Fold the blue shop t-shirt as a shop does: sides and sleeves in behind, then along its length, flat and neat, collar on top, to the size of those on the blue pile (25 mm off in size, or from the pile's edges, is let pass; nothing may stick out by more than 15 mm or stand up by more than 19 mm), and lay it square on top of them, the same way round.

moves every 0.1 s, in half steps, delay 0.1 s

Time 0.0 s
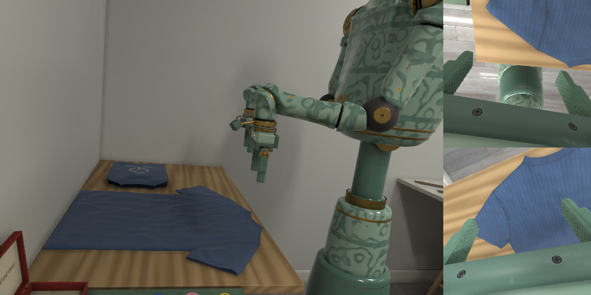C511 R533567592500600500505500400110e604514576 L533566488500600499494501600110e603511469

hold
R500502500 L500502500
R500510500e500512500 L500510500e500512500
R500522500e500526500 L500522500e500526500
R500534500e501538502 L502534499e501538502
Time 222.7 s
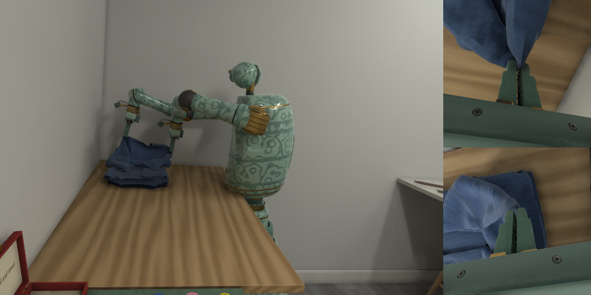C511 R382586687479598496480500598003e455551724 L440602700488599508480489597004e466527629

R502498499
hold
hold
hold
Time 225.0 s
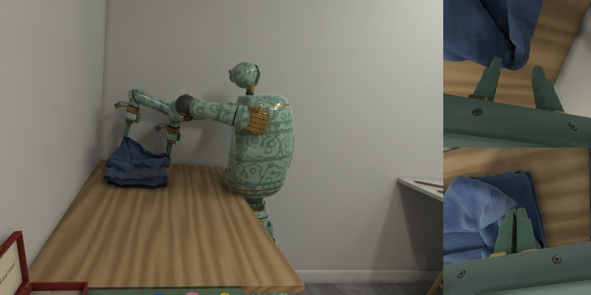C511 R382586688479598496480500598003e455551724 L436604702485596525481473594040e464531622

L505454469502500499500
L504460456503500501500
L506466446503500501500
L507472436503500501500e500472433
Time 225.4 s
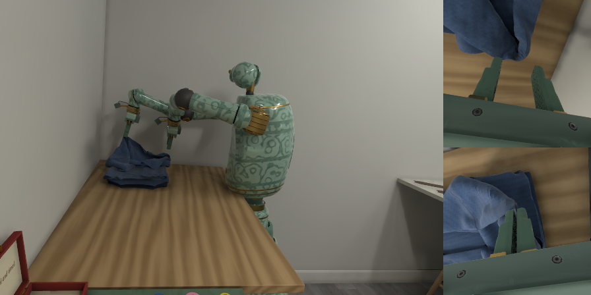C511 R382586688479598496480500598003e455551724 L437594696484595526481471594040e463524614

L508478430e504472428
L508484430502500499500e506482427
L506488431502500499500e509486428
L506492434502500499500
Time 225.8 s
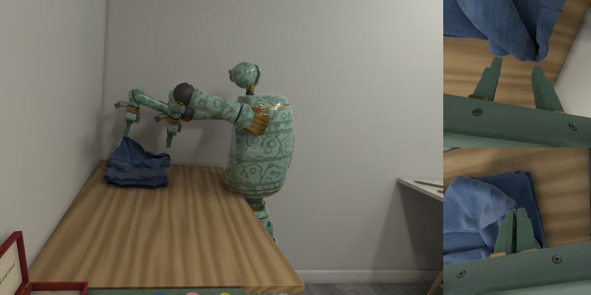C511 R382586688479598496480500598003e455551724 L438590684483595528481469593040e464519599

L507492440502500499500
L506494446503500501500
L506496450
L505498458
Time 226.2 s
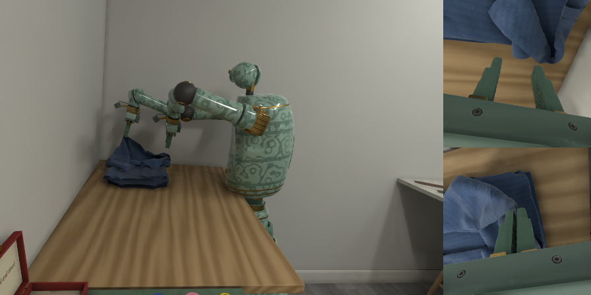C511 R382586688479598496480500598003e455551724 L439588669483594531481467592040e467518585

L503498466500500500500
L502498480
hold
hold
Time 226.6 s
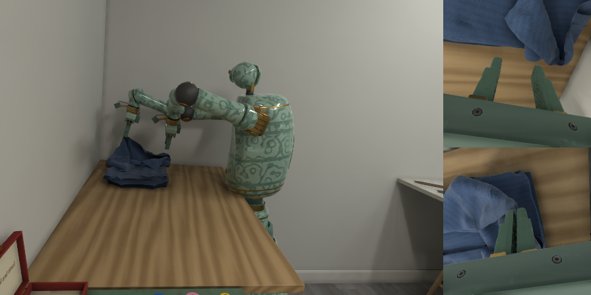C511 R382586688479598496480500598003e455551724 L440587661483594531481466592040e469518577

hold
hold
L499498503500500500494
L497500523
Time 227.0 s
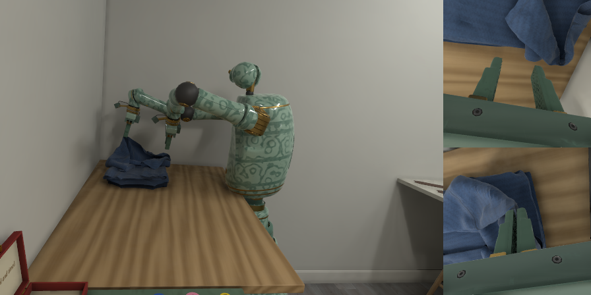C511 R382586688479598496480500598003e455551724 L440587661483594531481466592040e469518578

L495504547499500498500
L492506565
L491506572497500499500
L493504567
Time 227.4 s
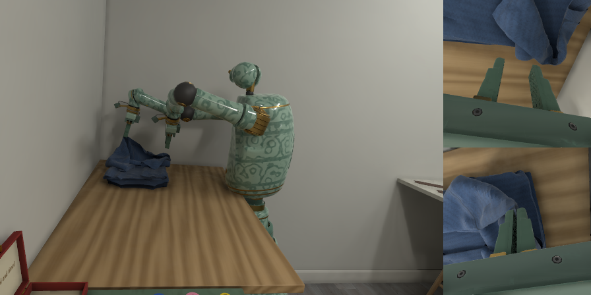C511 R382586688479598496480500598003e455551724 L438588670484594530481467592034e466518586

L494502557498502501500
L497500534
L500500512
hold
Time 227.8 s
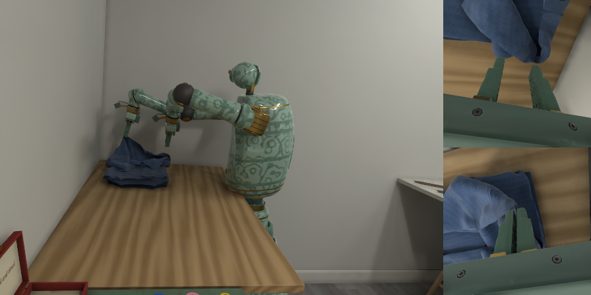C511 R382586688479598496480500598003e455551724 L437589682485595529482469593034e464519599

hold
L498502501499492498538
L498506504499482494500
L498508504497476490500
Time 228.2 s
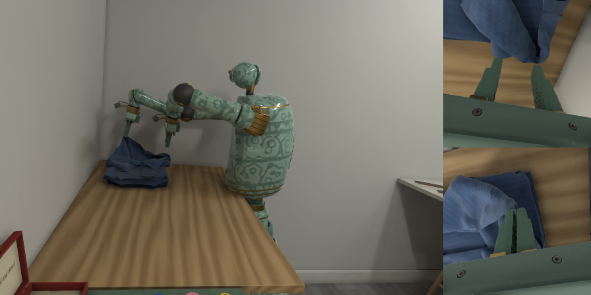C511 R382586688479598496480500598003e455551724 L437589682484594529481469593039e464519599

L498508504497474490500
L496510505495472491500
L496512505494468490500
L497512506496466489500
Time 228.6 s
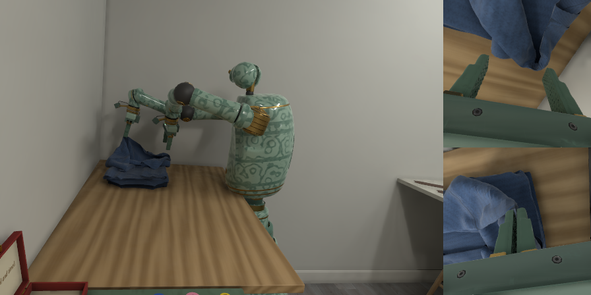C511 R382586688479598496480500598003e455551724 L436592683486596523460473588072e464519604

L494512506496466489500
L494512506496468489500
L496512505496468489500
L496510505496470489500
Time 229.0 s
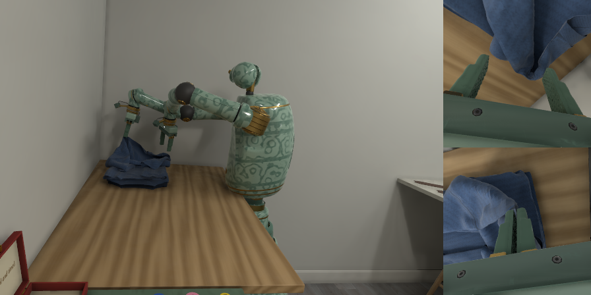C511 R382586688479598496480500598003e455551724 L434595684490598517437481575072e464519611

L497508506495474491500
L498508504496478493500
L498506504497480495500
L499504503498488497500
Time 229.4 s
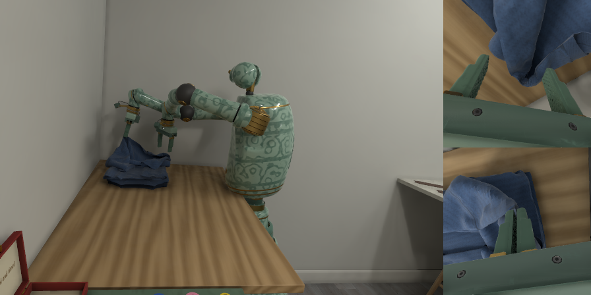C511 R382586688479598496480500598003e455551724 L433597685494599512422488562072e465520616

hold
hold
L502498499
L502500499499500498506
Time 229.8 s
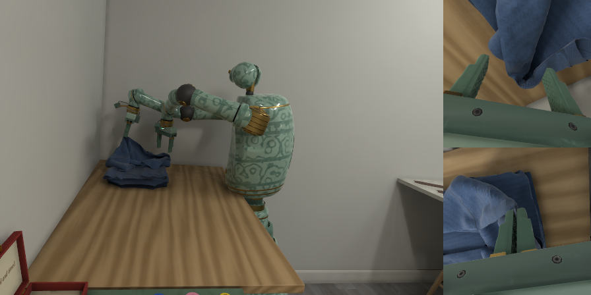C511 R382586688479598496480500598003e455551724 L433597686495599511419490557072e465520617

L498514501493500495500
L497532502485502490500
L495542503483502487500
L497544502484502488500e503562545
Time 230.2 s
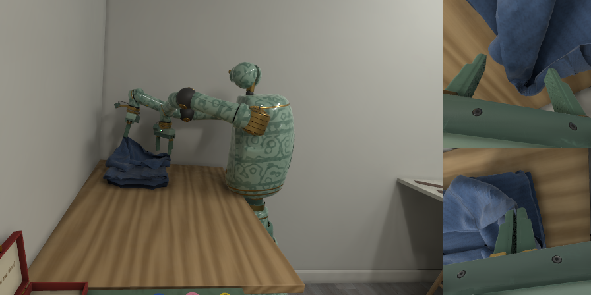C511 R382586688479598496480500598003e455551724 L432602686501600504419499558078e465524622

L500542500488500491500e502562531
L500538500493500495497e503552521
L502530503e502532515
L504518507498500501493e503518510
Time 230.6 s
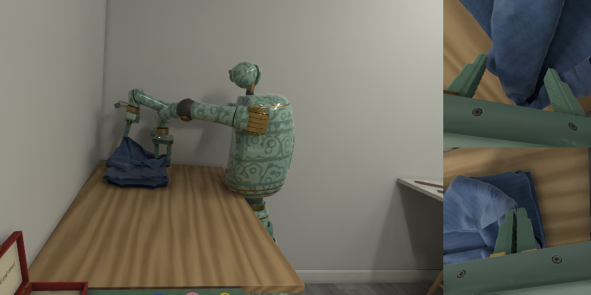C511 R382586688479598496480500598003e455551724 L432611686507600496419508558075e465536629

L510510513e503514510
L510504517500500500494e506510510
L510502517e505508513
L510502517500500500497
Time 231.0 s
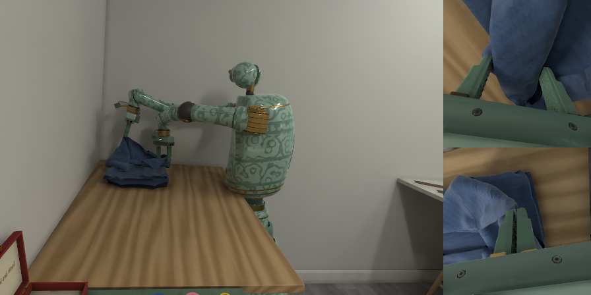C511 R382586688479598496480500598003e455551724 L433613689507600495419509558064e466540632

L508500514
L505498509
hold
hold
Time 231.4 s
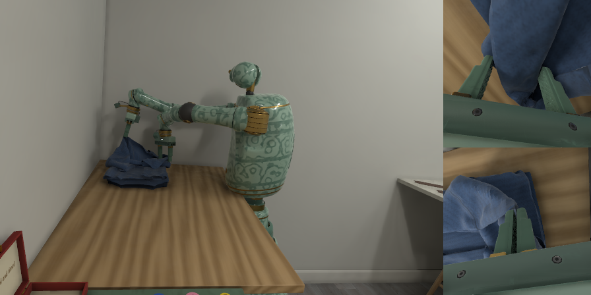C511 R382586688479598496480500598003e455551724 L434613691507600495419509558061e467541634

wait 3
L498500501501500502491
L498502504501500502490
L498502504500500500490
L496500505500500500490
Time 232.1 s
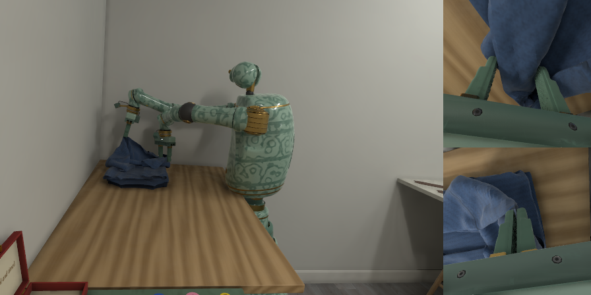C511 R382586688479598496480500598003e455551724 L434614691507600496419508558051e467541634

L496500505500500500490
L498500504500500500490
L497500502500500500490
L498500504500500500490
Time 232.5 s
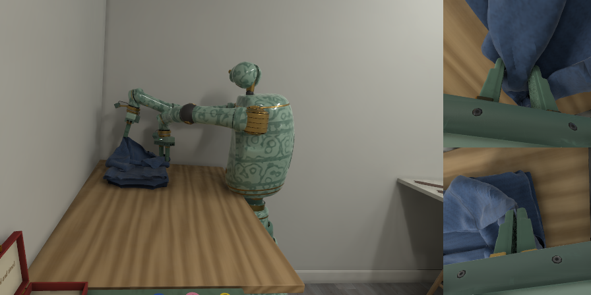C511 R382586688479598496480500598003e455551724 L433614692507600496419508558031e468542636

L498500504500500500490e503514505
L496500505500500500490e505518504
L497500502501500502495e499518503
L498500501e500514500
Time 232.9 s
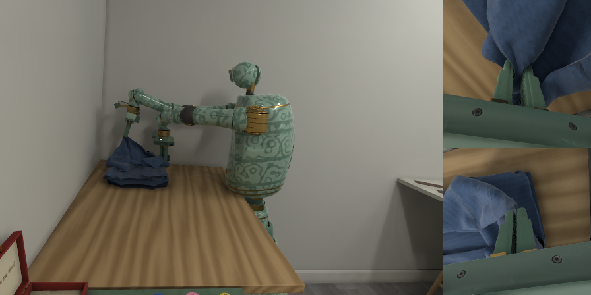C511 R382586688479598496480500598003e455551724 L432614693507600496419509558011e469545638

Le501508502
hold
L501500502
hold
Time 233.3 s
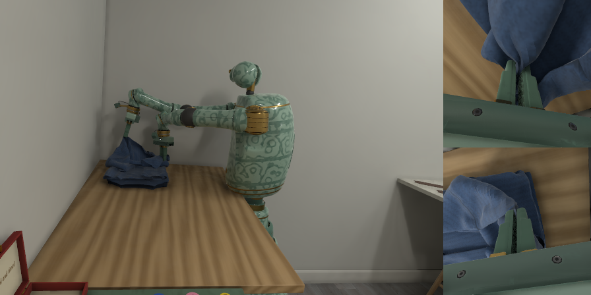C511 R382586688479598496480500598003e455551724 L432614693507600496419508558006e469546637

hold
hold
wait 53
Le498508501
hold
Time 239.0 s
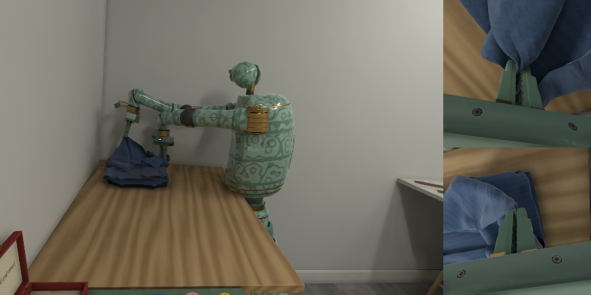C511 R382586688479598496480500598003e455551724 L432614693507600496419508558006e469546638

L500500500
hold
hold
L498494501501500502500
L496488500500500504500
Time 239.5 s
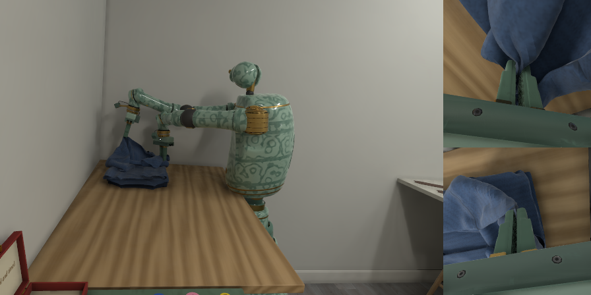C511 R382586688479598496480500598003e455551724 L432614693507600496419508558006e469547637

L495486499501500506500
L494486497501502506500
L488484495502502508500
L485484497503502510500
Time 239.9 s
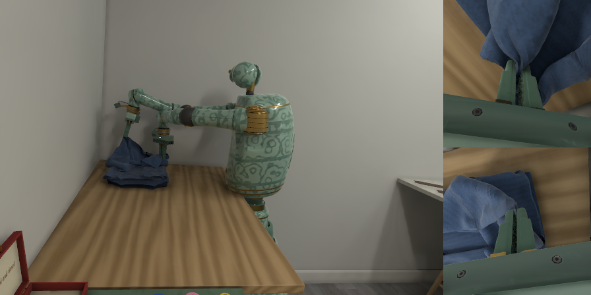C511 R382586688479598496480500598003e455551724 L430611693502600497419504559006e468545636

L485488497503502510500
L481492495502502508500
L476494495503502510500
L476496495503502510500
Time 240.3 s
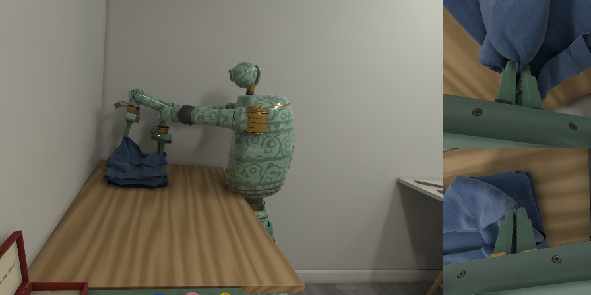C511 R382586688479598496480500598003e455551724 L426609692496600499420497560006e467543633

L476498495503500510500
L476500495503500510500
L478502494503502510500
L481502495503502510500
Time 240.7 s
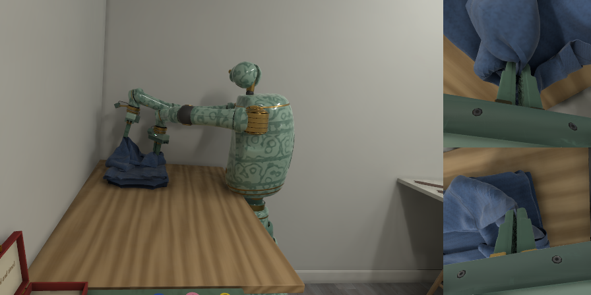C511 R382586688479598496480500598003e455551724 L421609691489599501421491560006e466543631

L484502496502502508500
L485502497502502508500
L486502496
L489500497503500505500
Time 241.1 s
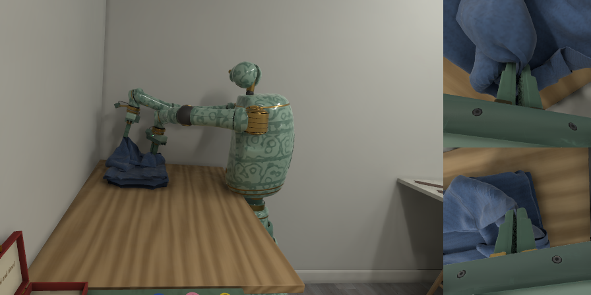C511 R382586688479598496480500598003e455551724 L417610690483598503423484561006e466544629

L494500497
hold
hold
L501498502
hold
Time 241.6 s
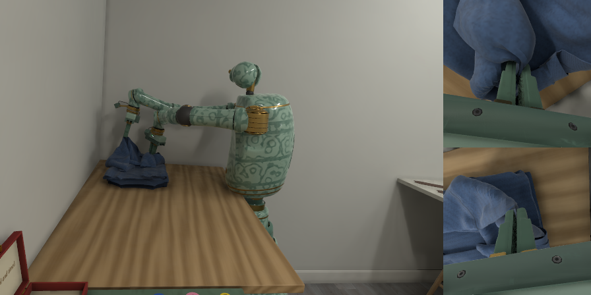C511 R382586688479598496480500598003e455551724 L415610690481598504423482561006e465544628

hold
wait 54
L498500501501496502500
L494502501502490503500
L489504502504486502500
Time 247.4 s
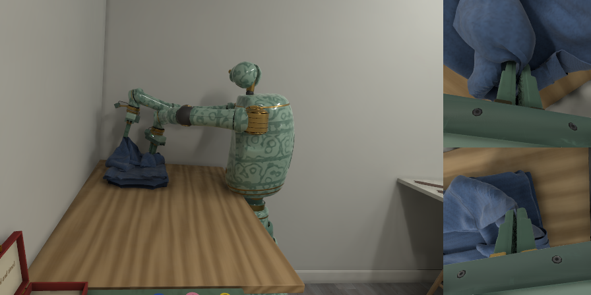C511 R382586688479598496480500598003e455551724 L415610690481598504422482560006e465544628

L489506502505486504500
L489504502505486504500
L491504501502488503500
L496502500501494502500
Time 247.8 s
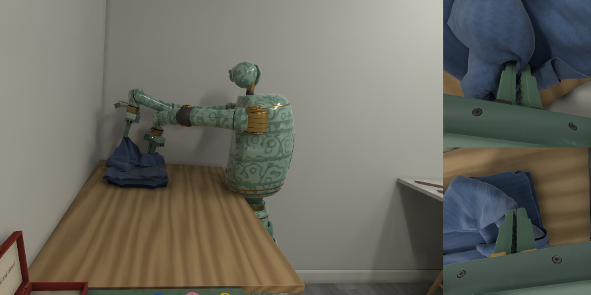C511 R382586688479598496480500598003e455551724 L413611690478597505417478551006e466545629

L500500500501498502500
hold
L500498500
hold
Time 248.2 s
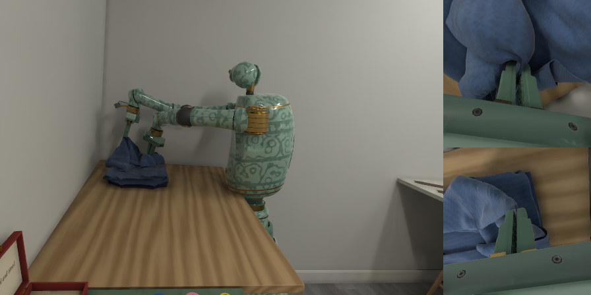C511 R382586688479598496480500598003e455551724 L412612690477597505416477549006e466545629

hold
hold
L503498501500500500508
hold
hold
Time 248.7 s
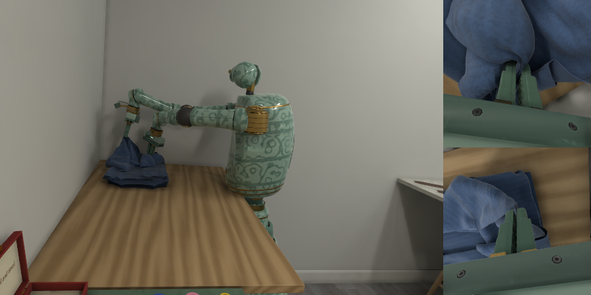C511 R382586688479598496480500598003e455551724 L412612691477597505416477549011e466545630

L500500500
L500498500500500500508
L502494499
L502490499500500500504
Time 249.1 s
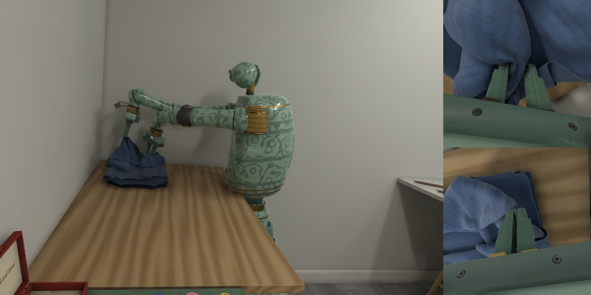C511 R382586688479598496480500598003e455551724 L412612691477597505416477549022e466545630

L502482499500502500500
L504472500501504502500
L508466498501508502500
L510462497499512503500
